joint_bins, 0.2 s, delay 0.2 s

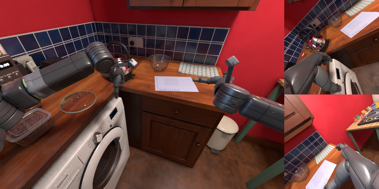R joints 82 61 -76 119 13 -81 160, 592 -303 1123, 91 28 -31, 29 -96 0, 96, tips 15 -36 106, 21 130 107, 4 130 108, -13 131 104, -30 123 86. L joints 94 31 -75 91 61 -83 53, 582 109 1062, 0 0 -100, -100 8 0, 82, tips 15 4 124, 21 -92 125, 4 -93 125, -12 -94 122, -28 -94 107. Torso joints 286. Base. Head 0 34. Camera 104 -1 1391, 80 0 -60, 0 -100 0

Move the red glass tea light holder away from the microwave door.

128 128 128 128 128 128 128 255 128 128 128 128 128 128 128 128 128 128 128 128 128 128 128 128 128 128 127 128 129 128 191 128 127 127 128 126 127 128 128 127 128 128 128 128 128 128 128 128 128 128 128 128
